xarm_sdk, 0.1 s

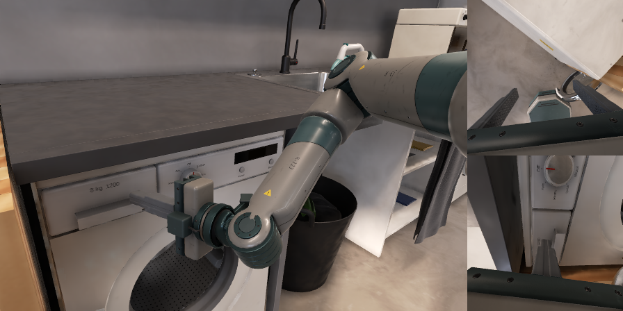R 539 -546 794, 90 -43 -10, -4 14 -99, 0. L 689 -38 1010, 0 0 -100, 0 -100 0, 128. Camera 295 -62 1101, 12 -92 -38, -99 -15 4
right.set_servo_cartesian([539.2, -546.3, 794.2, -95.5, 6.1, -115.9])
right.set_gripper_position(0)
left.set_servo_cartesian([688.7, -37.7, 1009.7, -179.9, 0.1, 0.1])
left.set_gripper_position(850)

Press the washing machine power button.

right.set_servo_cartesian([485.7, -573.5, 788.7, -94.5, 6.4, -119.8])
right.set_gripper_position(4)
